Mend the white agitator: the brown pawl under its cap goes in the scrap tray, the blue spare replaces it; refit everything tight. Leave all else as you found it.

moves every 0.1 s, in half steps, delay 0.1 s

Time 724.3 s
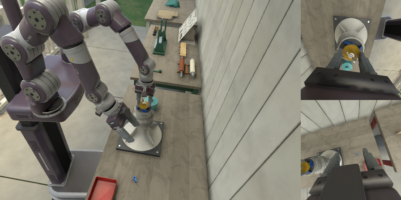C542 R500659374560579487478501403073e436550389 L509676438500600500411500546050e465570460

L496498501500626500500
L498498501500626500500
L498498501500622500500
L499498503500624500500
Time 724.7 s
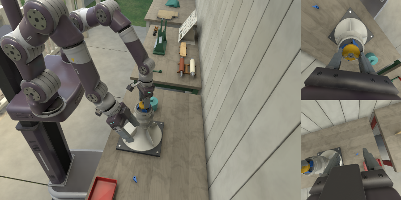C542 R500659374560579487478501403073e436550389 L508676438500600500481500598050e465570460

L499498503501624502500
L499498503501624502500
L498498501500626500500
L496500501500626500500
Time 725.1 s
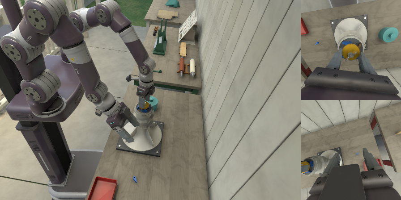C542 R500659374560579487478501403073e436550389 L509676438500600500564500576050e465571461

L496498501500624500500
L498498501500624500500
L499498503500624500500
L499498503500624500500
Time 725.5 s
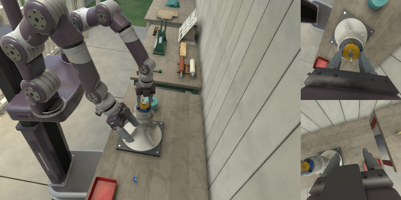C542 R500659374560579487478501403073e436550389 L508676438500600500600500497050e465571460

L499498503500624500500
L498498501500622500500
L496498501500624500500
L496498501500626500500
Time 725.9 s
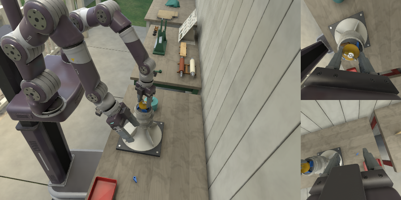C542 R500659374560579487478501403073e436550389 L508676438500600501560501420050e465571460

L499498503500622500500
L499498503498614501460
L499498503498574501460
L498498501499530498460
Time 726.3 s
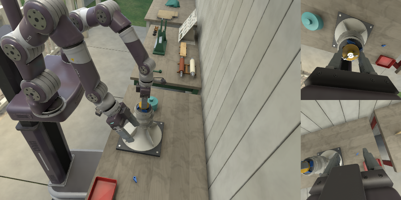C542 R500659374560579487478501403073e436550389 L508676438499600500481500402035e465571461

L498498501499506498482
L498498501500500500500
hold
hold
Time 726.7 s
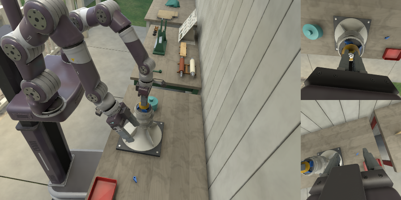C542 R500659374560579487478501403073e436550389 L508676438500600500475500403016e465571461

L498498501500450500500
L498498501500400500500
L498498501500376500500
L498498501499374498500
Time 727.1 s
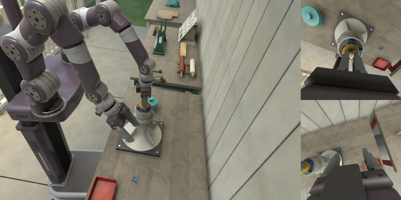C542 R500659374560579487478501403073e436550389 L508676438500600500531500405016e465571461

L498498501499376498500
L498498501500376500500
L498498501500374500500
L498498501499374498500
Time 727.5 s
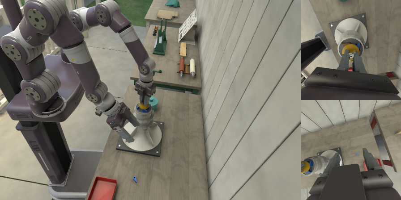C542 R500659374560579487478501403073e436550389 L508676438500600500594500465016e465571461

L498498501500376500500
L498498501500376500500
L498498501499378498500
L498498501500374500500
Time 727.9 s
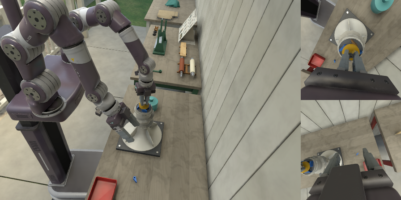C542 R500659374560579487478501403073e436550389 L508676438500600500586500551016e465571461

L498498501500374500500
L498498501499376498500
L500498500499376498500
L500498500500374500500
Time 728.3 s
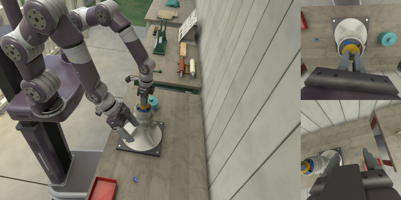C542 R500659374560579487478501403073e436550389 L508676438500600500514500599016e465571461

L500498500500376500500
L498498501499378498500
L498498501499374498500
L498498501500374500500
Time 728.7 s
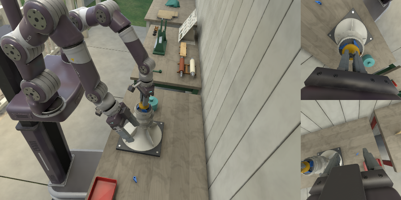C542 R500659374560579487478501403073e436550389 L508676438500600500431500573016e465571461

L498498501500376500500
L498498501500376500500
L498498501500376500500
L498498501500376500500
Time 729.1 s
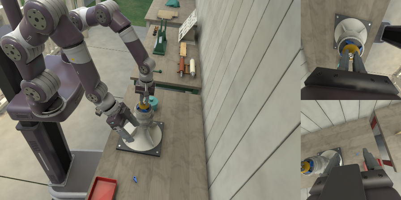C542 R500659374560579487478501403073e436550389 L508676438500600500400500491016e465571461

L498498501500376500500
L498498501500384500500
L498498501500426500500
hold
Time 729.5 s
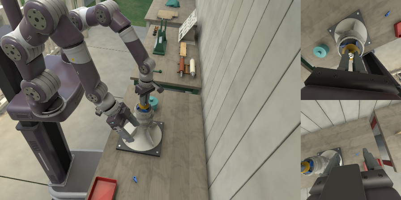C542 R500659374560579487478501403073e436550389 L508676438500600500434500425016e465571461

L498498501500494500500
hold
hold
L498498501500500500534
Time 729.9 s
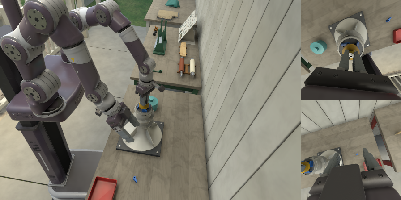C542 R500659374560579487478501403073e436550389 L508676438500600500436500423016e464571461

hold
hold
hold
L499498503500508500500
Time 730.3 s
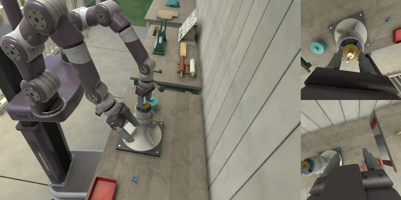C542 R500659374560579487478501403073e436550389 L508676438500600500436500423050e465571461

L499498503500548500500
L497498503500592500500
L496498501500614500500
L498498501500616500500
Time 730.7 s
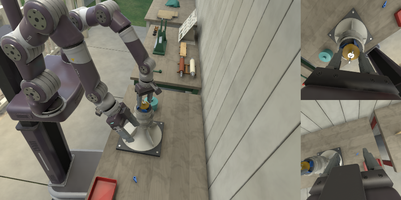C542 R500659374560579487478501403073e436550389 L508676438500600500405500468050e464571461

L498498501500616500500
L499500503500616500500
L499500503500618500500
L499498503500618500500
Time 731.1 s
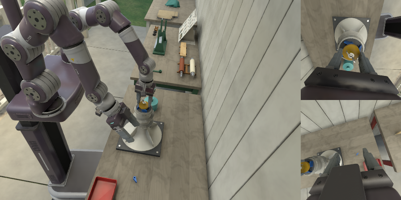C542 R500659374560579487478501403073e436550389 L509676438500600501413500550050e464571461

L496498501498618501500
L496498501500618500500
L496498501500618500500
L498498501500618500500
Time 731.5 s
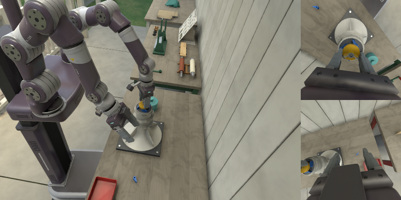C542 R500659374560579487478501403073e436550389 L508676438500600500480500598050e464571461

L499498503500618500500
L499498503500608500460
L499498503500570500460
L496500501500528500467
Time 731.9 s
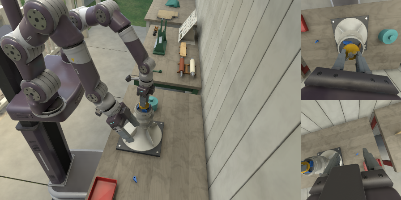C542 R500659374560579487478501403073e436550389 L509676438500600500550500587017e464571461

hold
hold
hold
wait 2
L498500501500452500500
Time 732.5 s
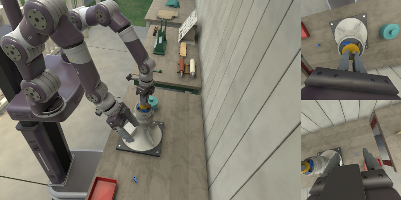C542 R500659374560579487478501403073e436550389 L508676438500600500552500585016e464571461

L498500501500404500500
L498500501500382500500
L498500501500380500500
L498500501500382500500
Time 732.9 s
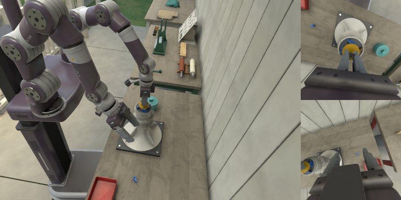C542 R500659375560579487478501403073e436550389 L509676438500600500480500598016e464571461

L498500501500382500500
L498500501500382500500
L498500501500382500500
L497500499500380500500
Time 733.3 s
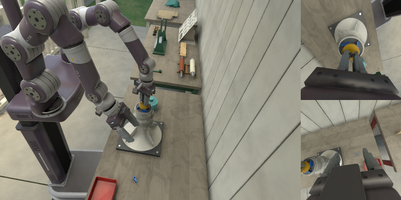C542 R500659375560579487478501403073e436550389 L508676438500600500413500550016e464571461

L497500499500380500500
L497500499500380500500
L497498499499382498500
L498496501499382498500
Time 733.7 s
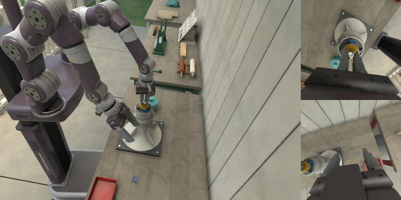C542 R500659374560579487478501403073e436550389 L508676438500600500406500466016e464571461

L500494500499392498500
L500494500500430500500
L498496501500472500500
hold
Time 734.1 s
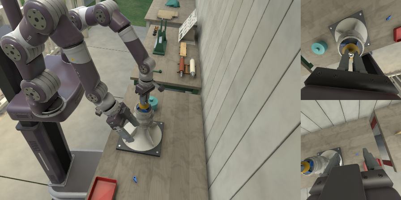C542 R500659374560579487478501403073e436550389 L508675438500600501435500424016e464571461

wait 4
L499498503
hold
hold
hold
R501496534500490500500 L499468503
R503494571500478500500 L498440505499498496500
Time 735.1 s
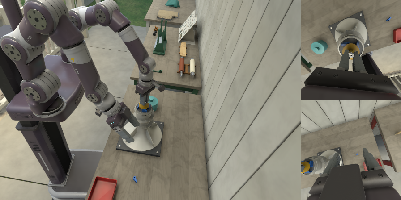C542 R500659375560579487478501402073e436550389 L508675438500600501435500424016e463570461

R506494610501466502500 L498432524494494487500
R507494637501458502500 L494444551487490475500
R508496652499452503500e500500523 L495456582481482456500e434426565
R507498650499454504500e511506543 L494462599478476442500
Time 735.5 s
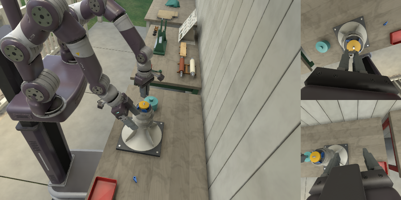C542 R502658398560580502503500400073e436550397 L508663445514599494440503420016e452556471

R504500615501466502500e516504535 L493472585483478451500
R503502577503478501500 L495482559491484467500
R502502550503484501500 L499490540495490480500
R503502546503486501500 L499492539495490480500
